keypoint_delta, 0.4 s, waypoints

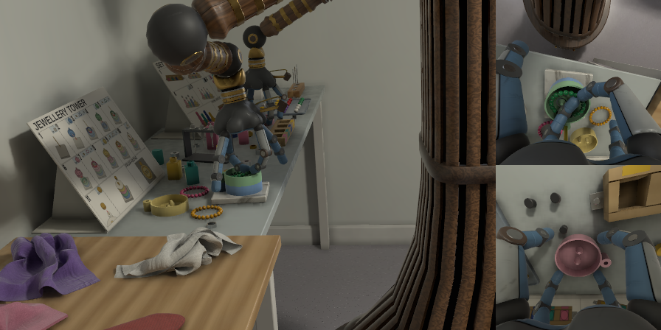R -1 540 2374, 0 100 0, -91 0 -41, 115, tips 0 -73 179, 61 0 179, 0 62 179, -62 0 179. L -36 500 1590, 14 98 -13, 72 -19 -67, 2, tips 0 11 162, 121 0 174, 0 -11 163, -122 0 174. Base. Camera 566, -3 29 96, 100 9 0

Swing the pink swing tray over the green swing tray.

R500505499474500489525500513t500519500i491500500m500490500r509500500 L500500500497501503503499497t500498498i501500500m500505497r500500500 B500500500
